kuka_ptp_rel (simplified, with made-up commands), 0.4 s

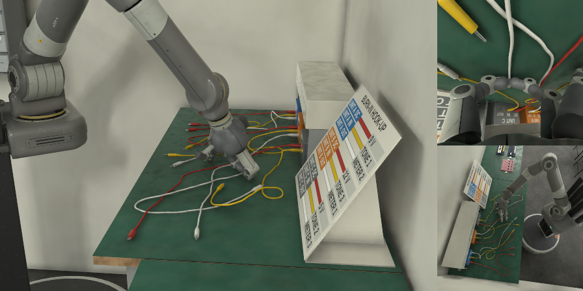R joints 75 38 37 118 1 18 -150, 527 -290 8, 45 11 -89, -8 99 8, 2, tips 0 -15 158, 30 125 157, 0 10 161, -30 125 157. Torso joints 677. Base. Camera -120 -1391 560, 43 83 -35, 89 -46 0

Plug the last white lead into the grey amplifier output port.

PTP_REL {A1 0.27, A2 -0.25, A3 0.20, A4 0.06, A5 -0.03, A6 0.28, A7 -0.10}
GRIP(0.5)
SET_thumb({thumb_x 0.0, thumb_y 11.9, thumb_z -9.1})
SET_index({index_x 0.0, index_y -9.1, index_z 7.6})
SET_middle({middle_x 0.0, middle_y -20.4, middle_z -16.5})
SET_ring({ring_x 0.0, ring_y -10.6, ring_z 8.2})
